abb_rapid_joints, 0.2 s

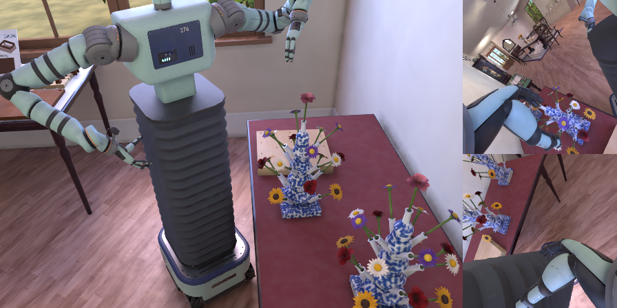R joints -28 75 -30 129 -95 39 -134, 121 -202 1001, -33 92 -22, 54 -1 -84, 81, tips 13 -10 103, 18 89 104, 3 90 105. L joints -29 63 55 137 140 -103 11, 220 370 1250, 5 -4 -100, -69 72 -6, 63, tips 13 -1 104, 20 -77 105, 6 -77 105. Torso joints 442. Base. Camera 1235 -427 1781, -71 37 -60, 50 87 -6
T_ROB_R: MoveAbsJ [-28.0,74.7,-29.9,129.3,-95.2,38.7,-133.5], vmax, fine, tool0;
T_ROB_R: g_MoveTo 80.6;
T_ROB_R: Set_thumb [12.6,-10.4,103.3];
T_ROB_R: Set_index [17.8,89.0,104.3];
T_ROB_R: Set_middle [3.4,89.6,105.3];
T_ROB_L: MoveAbsJ [-28.8,62.6,55.0,136.6,140.2,-103.2,10.5], vmax, fine, tool0;
T_ROB_L: g_MoveTo 63.2;
T_ROB_L: Set_thumb [12.9,-1.1,104.4];
T_ROB_L: Set_index [20.5,-76.8,105.2];
T_ROB_L: Set_middle [5.5,-77.1,104.9];
Set_torso [442.1];
Set_base [0.0,0.0,0.0];

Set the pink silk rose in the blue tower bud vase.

T_ROB_R: MoveAbsJ [-27.9,74.6,-29.9,129.2,-95.2,38.7,-133.5], vmax, fine, tool0;
T_ROB_R: Set_thumb [12.6,-10.3,103.3];
T_ROB_L: MoveAbsJ [-29.2,62.8,54.7,136.3,140.8,-103.5,10.2], vmax, fine, tool0;
T_ROB_L: g_MoveTo 63.4;
T_ROB_L: Set_thumb [13.2,-1.3,104.3];
T_ROB_L: Set_middle [5.5,-76.9,104.6];
Set_base [0.1,0.1,0.0];
